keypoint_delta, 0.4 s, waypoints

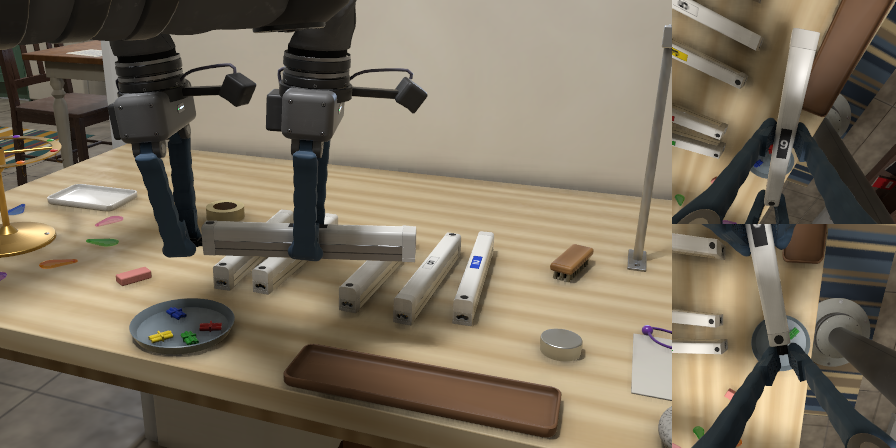R -164 295 734, 10 99 -1, -13 0 -99, 10. L -29 289 716, -6 100 1, -13 0 -99, 20. Camera 410, 0 35 94, 100 0 0

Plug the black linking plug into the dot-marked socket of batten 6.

R515500498500500490502500510 L498501500502499520497499481
